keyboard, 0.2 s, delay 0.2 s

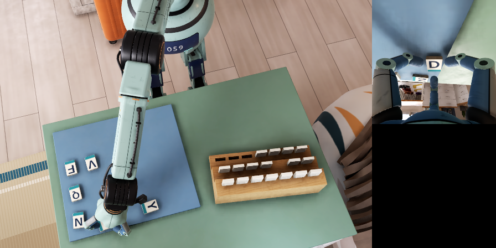R -235 1271 249, -28 95 -13, -8 -16 -98, 46, tips 0 -31 132, 27 15 132, -27 16 132. Base. Camera 1291, 0 91 41, 100 0 0

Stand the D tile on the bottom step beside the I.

> x1 thumb 0 2 0 index -2 -1 0 middle 3 -2 0
